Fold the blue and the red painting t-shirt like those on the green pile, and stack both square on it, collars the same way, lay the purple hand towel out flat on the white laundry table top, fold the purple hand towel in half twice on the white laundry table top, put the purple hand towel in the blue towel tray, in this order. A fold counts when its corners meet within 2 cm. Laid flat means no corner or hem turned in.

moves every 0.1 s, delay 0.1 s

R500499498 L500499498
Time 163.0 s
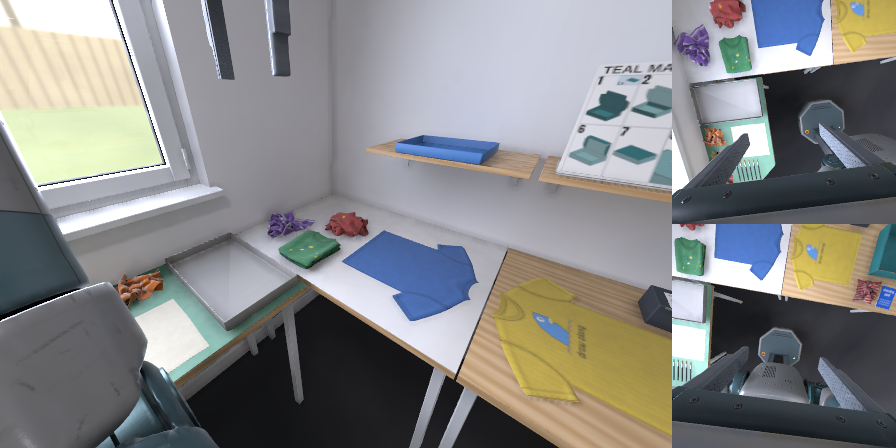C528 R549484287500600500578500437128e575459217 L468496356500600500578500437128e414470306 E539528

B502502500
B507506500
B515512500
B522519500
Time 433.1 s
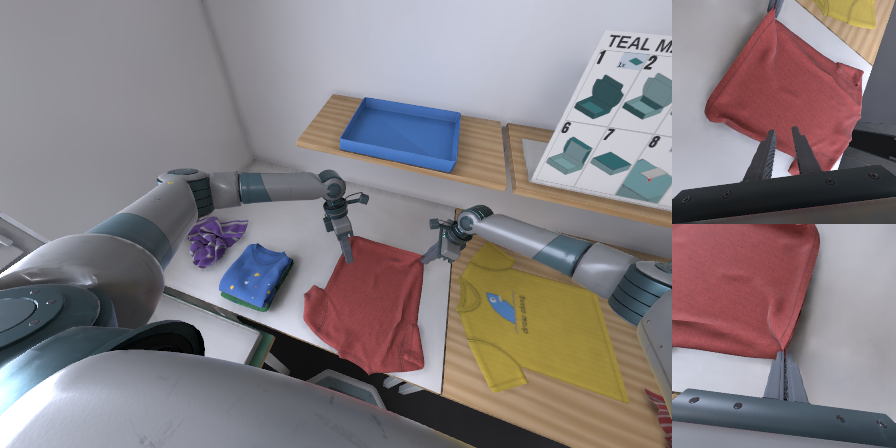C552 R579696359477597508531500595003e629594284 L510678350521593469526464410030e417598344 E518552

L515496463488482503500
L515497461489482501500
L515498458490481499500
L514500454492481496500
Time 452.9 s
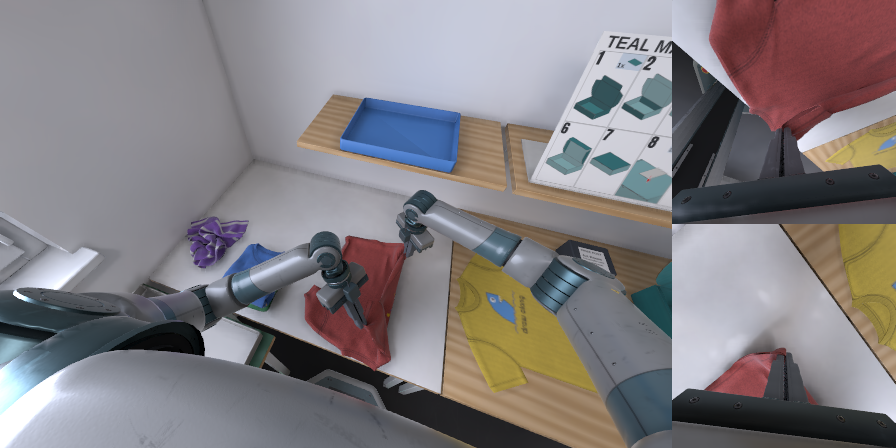C552 R564690363512599504538500408003e607607294 L517679299535586464572500570003e416645296 E518552

R493499502501523499500 L487517505
R493500502501522498500 L489517505501503500500
R492501502501521497500 L491516504
R492502503501519497500 L493515503
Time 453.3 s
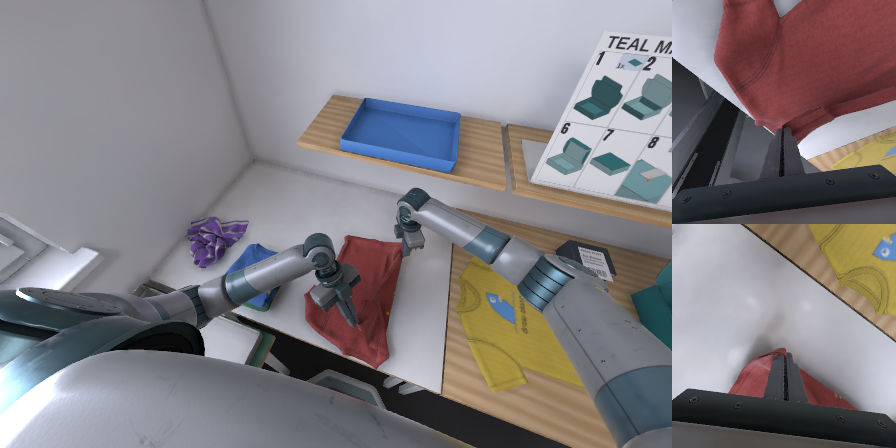C552 R562691364514599502512500401003e602608296 L513685301534586463574500568003e412644295 E518552

R492503503500518497500 L494514502501501501500
R492504503500516498500 L495513501
R492504504500514498500 L495512501501501501500
R493505504501512498500 L496511501501501501500
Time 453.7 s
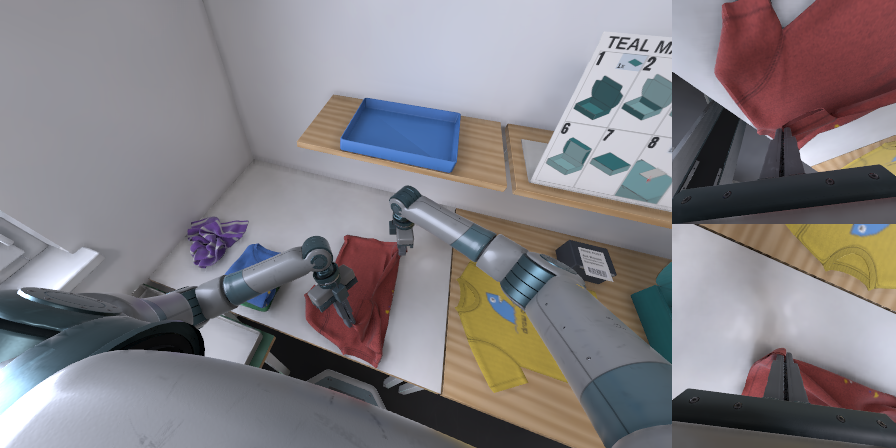C552 R559692365517598498490500400003e596610298 L511690302533587463575500566003e411644294 E518552

R493504503501511498500 L497510501501501501500
R493505503501510498500 L498508500501501501500
R494507503500509498500 L499507500
R494509504500508498500 L499506500501500501500
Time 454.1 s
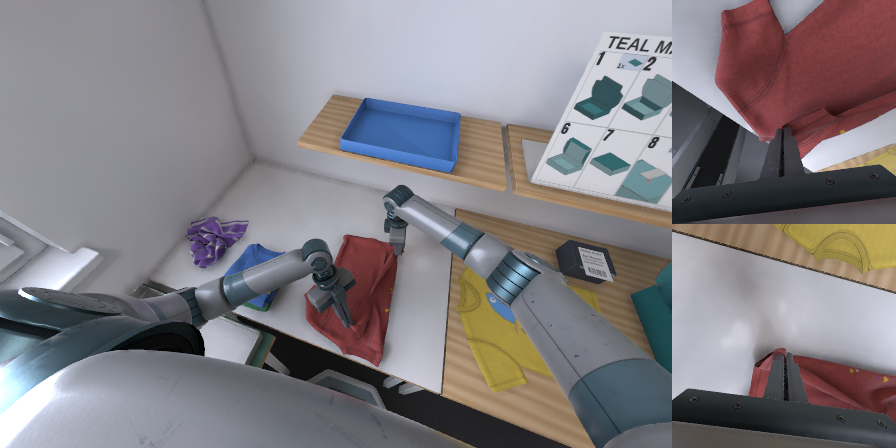C552 R557694366519598496477500403003e590611299 L509694303532587463575500566003e410644294 E518552

R495510504500507499500 L499506500501500501500
R496507503 L500504499
hold
hold
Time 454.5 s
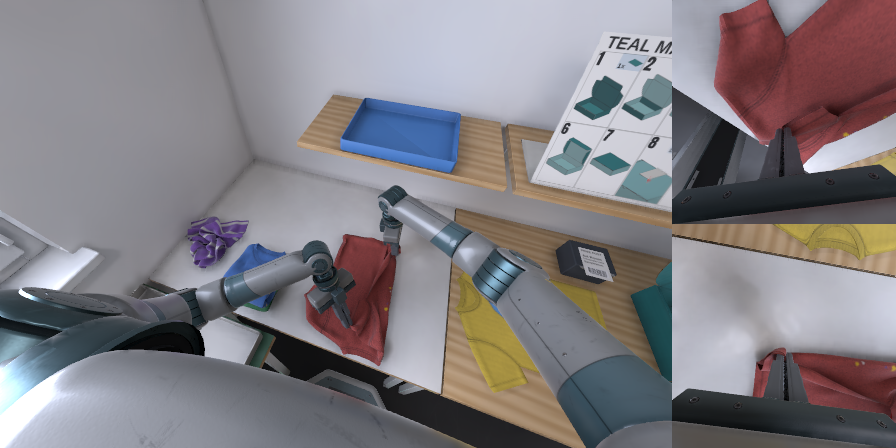C552 R555697368520598494469500405003e584611301 L509696303531588464576500566003e411644293 E518552

hold
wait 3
R501500499 L501499498
hold
hold
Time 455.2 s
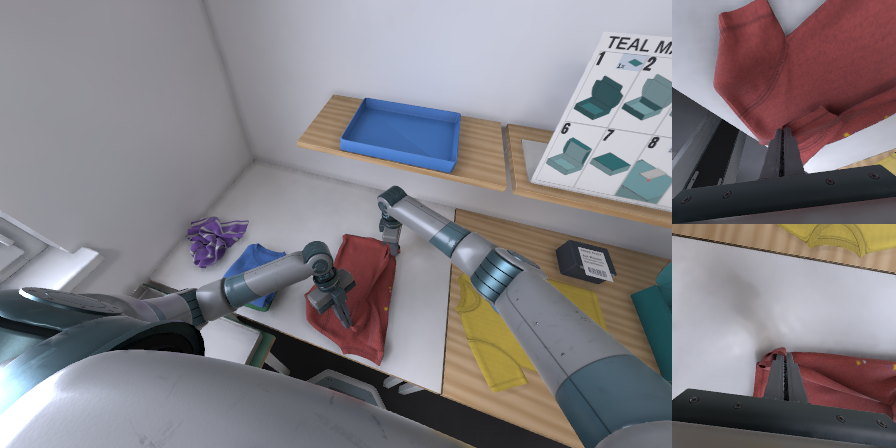C552 R554698368520598494469500405003e584611301 L509696303531588464576500566003e411644293 E518552

R501499498
hold
hold
hold
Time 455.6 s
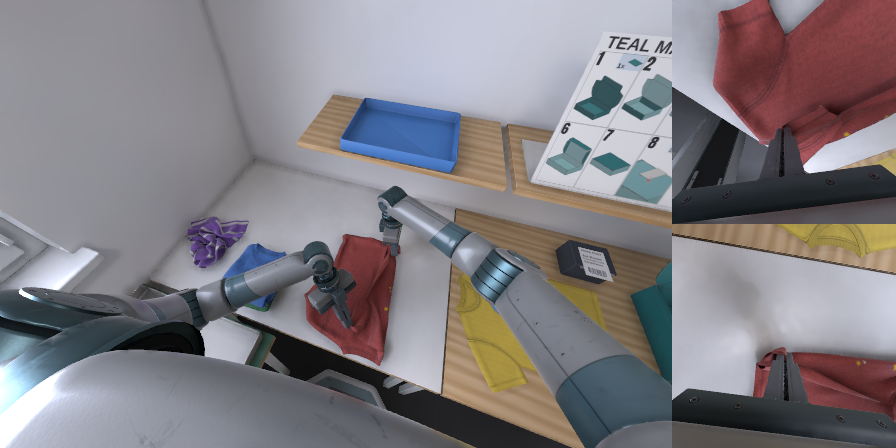C552 R555698368520598494469501405003e584612301 L509696303531588464576500566003e411644293 E518552

R500498499501500499500 L500496499
L501493498
R500497499e500496503 L501490498499500499500
R500496500501500499500 L502489498
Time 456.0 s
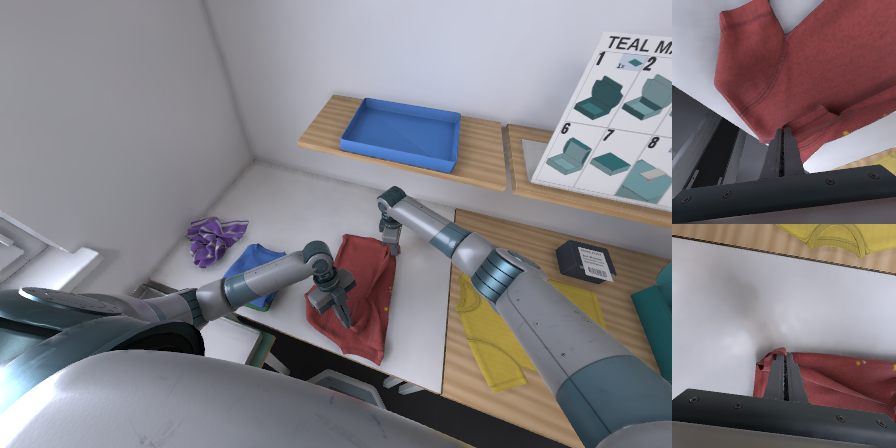C552 R555697368521598494469501405003e584612301 L509695303531588464576500566003e411644294 E518552

R501495500502500499500 L502488498499500499500
R500495500 L503488498499499499500
R501495499502501499500 L503487497499499499500
R500494500502501499500 L504485497499499499500
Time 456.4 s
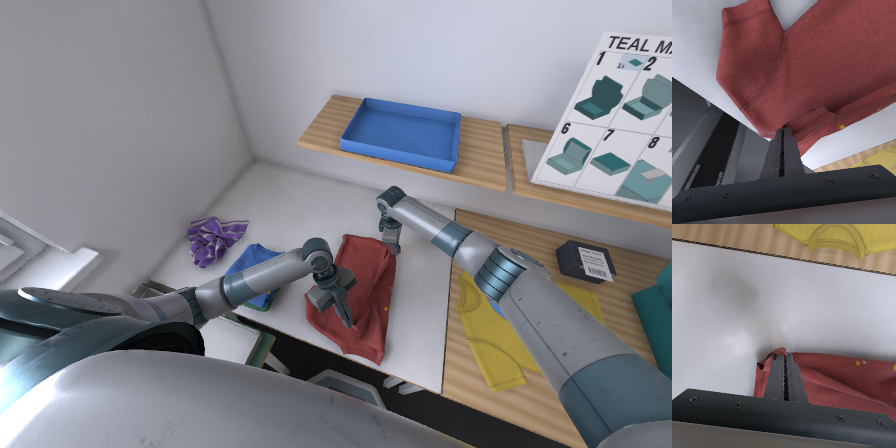C552 R554696368522598496469503405003e585611301 L510691303533587463575500566003e411644294 E518552

R500494500503500498500 L505483497498499499500
R500493500503500498500 L506482496
R500493500503500498500 L507481496498499498500
R501492500503500498500 L508480495498499498500
